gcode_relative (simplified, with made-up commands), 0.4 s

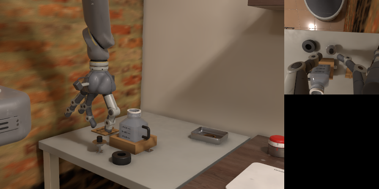R 536 141 102, 0 -1 -100, 0 100 -1, 46, tips 0 -42 176, 30 124 157, 0 27 178, -30 124 157. Base. Camera -159 -594 420, 76 61 -21, 63 -78 3

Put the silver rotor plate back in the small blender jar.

G91 G1 X0.2 Y-0.4 Z-14.1 A0.0 B0.0 C0.0 S31.0
M100 (thumb) 0.0 4.7 -0.9
M100 (middle) 0.0 -2.9 -0.5
M100 (ring) 0.0 -0.1 1.1
